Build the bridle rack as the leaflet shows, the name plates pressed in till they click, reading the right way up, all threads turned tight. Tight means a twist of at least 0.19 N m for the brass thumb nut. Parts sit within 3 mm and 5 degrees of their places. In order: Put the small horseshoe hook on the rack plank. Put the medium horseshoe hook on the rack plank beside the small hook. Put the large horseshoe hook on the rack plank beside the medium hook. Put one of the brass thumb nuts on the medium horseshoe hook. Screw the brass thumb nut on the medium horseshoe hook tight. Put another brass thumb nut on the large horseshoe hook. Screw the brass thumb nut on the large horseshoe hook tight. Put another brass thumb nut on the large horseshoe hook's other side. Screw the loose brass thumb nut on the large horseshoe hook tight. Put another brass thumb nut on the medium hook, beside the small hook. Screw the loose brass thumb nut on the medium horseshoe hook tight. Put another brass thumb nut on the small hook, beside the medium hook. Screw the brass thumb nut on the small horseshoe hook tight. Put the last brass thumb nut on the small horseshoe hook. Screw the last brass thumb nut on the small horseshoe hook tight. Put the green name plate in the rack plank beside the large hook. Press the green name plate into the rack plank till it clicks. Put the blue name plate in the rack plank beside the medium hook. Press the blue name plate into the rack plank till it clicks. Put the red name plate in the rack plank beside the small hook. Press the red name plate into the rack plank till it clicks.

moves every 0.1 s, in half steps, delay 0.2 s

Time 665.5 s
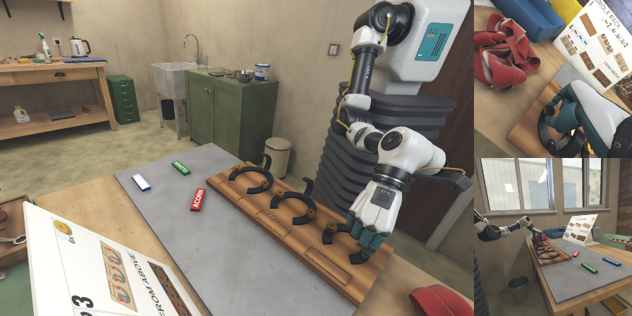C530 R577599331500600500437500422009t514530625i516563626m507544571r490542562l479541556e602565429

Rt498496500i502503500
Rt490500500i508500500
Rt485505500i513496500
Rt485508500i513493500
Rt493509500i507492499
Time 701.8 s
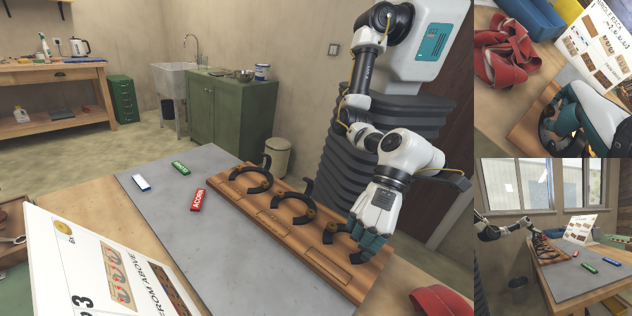C530 R577600330498600501440500420018t515523624i515570625m506543574r490541565l479540558e602565429

R506498502509454518500
R506498502505464514500
R504498502504476510500
R504496502502486506500
R502496502
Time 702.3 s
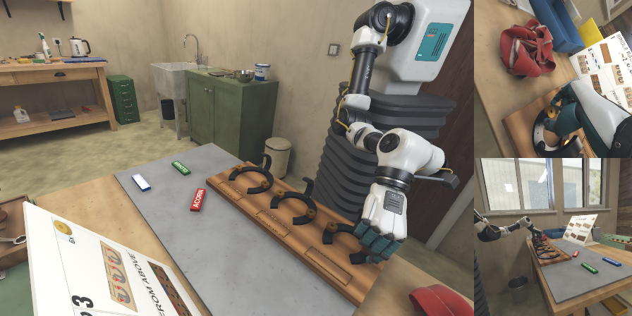C530 R578600330483598505471500404018t515523624i515570625m506543574r490540566l478539559e602565429

hold
hold
Rt500504500i500496500
hold
Ri500496500
Rt500503500i500496500
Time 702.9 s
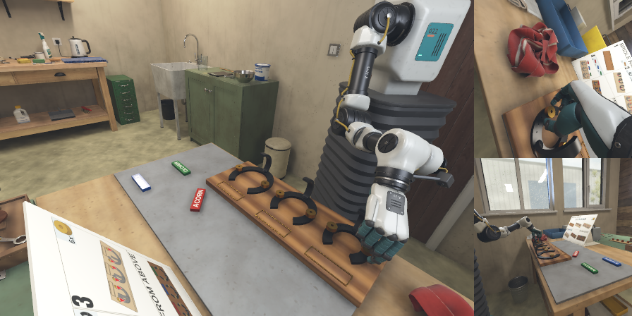C530 R578600330480598505477500403018t515523624i515570625m506543574r490540566l478539559e602565430

Rt500503500i500496500
Rt500499500i500496500
Ri500495500
Rt500502499i500497499
Rt501513497i502488496m500500498r500500499l500500499
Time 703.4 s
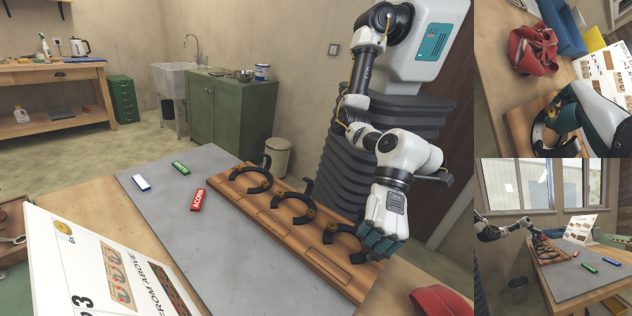C530 R578600330480598505477500403012t515526624i515563626m506543574r490540566l478539559e602566430

Rt502523494i503480492m500500497r500500497l501500497
R502496502500504500500t503526491i504476490m500500497
R502494502500518500500m500500497r500500497
R502494500500532500500t503525491i504476490m500500497r500500497l501501498
R500496500500542502500m500500497l500500498
R502496500498542500500t504525491m500500497r500500497l500500498
